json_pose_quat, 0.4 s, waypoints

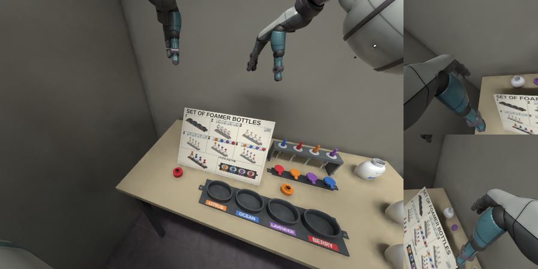R 779 -9 459, -1 -1 -100, 78 63 -1, 119, tips 21 -14 152, 30 130 154, 6 130 155. L 699 301 502, -2 0 -100, -85 -52 1, 119, tips 21 14 152, 30 -130 154, 6 -130 154. Base. Head 19 39. Camera 216 29 584, 73 26 -63, 33 -94 0
{"right": {"position": [0.779, -0.009, 0.459], "rotation": [0.001, -0.432, -0.902, 0.005], "gripper": 0.119, "thumb": [0.021, -0.014, 0.152], "index": [0.030, 0.130, 0.154], "middle": [0.006, 0.130, 0.155]}, "left": {"position": [0.699, 0.301, 0.502], "rotation": [0.004, 0.872, -0.490, -0.006], "gripper": 0.119, "thumb": [0.021, 0.014, 0.152], "index": [0.030, -0.130, 0.154], "middle": [0.006, -0.130, 0.154]}, "base": [0.000, 0.000, 0.000], "head": [0.336, 0.680]}

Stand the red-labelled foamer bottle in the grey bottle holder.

{"right": {"position": [0.780, -0.010, 0.459]}, "left": {"position": [0.699, 0.300, 0.502], "rotation": [0.003, 0.871, -0.491, -0.004]}, "base": [0.001, 0.011, -0.003]}
